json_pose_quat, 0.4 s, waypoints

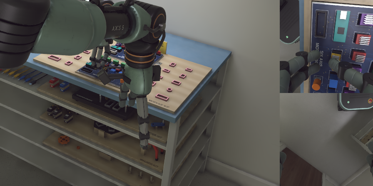R 326 -370 1069, 0 0 -100, 0 100 0, 126, tips 0 -75 146, 12 74 147, -12 74 147. L 372 277 839, -7 -9 -99, 67 73 -11, 13, tips 0 12 142, 12 -18 146, -12 -17 146. Base. Camera 127 -1007 1584, 26 79 -55, 96 -27 6
{"right": {"position": [0.326, -0.370, 1.069], "rotation": [0.000, 0.000, 1.000, 0.001], "gripper": 0.126, "thumb": [0.000, -0.075, 0.146], "index": [0.012, 0.074, 0.147], "middle": [-0.012, 0.074, 0.147]}, "left": {"position": [0.372, 0.277, 0.839], "rotation": [0.019, -0.363, -0.930, 0.053], "gripper": 0.013, "thumb": [0.000, 0.012, 0.142], "index": [0.012, -0.018, 0.146], "middle": [-0.012, -0.017, 0.146]}, "base": [0.000, 0.000, 0.000]}

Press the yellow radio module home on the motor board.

{"right": {"position": [0.327, -0.370, 1.069], "rotation": [-0.001, 0.000, 1.000, 0.001]}, "left": {"position": [0.372, 0.278, 0.827], "rotation": [0.021, -0.362, -0.930, 0.057], "gripper": 0.024, "thumb": [0.000, 0.024, 0.147], "index": [0.012, -0.017, 0.146], "middle": [-0.012, -0.018, 0.146]}}
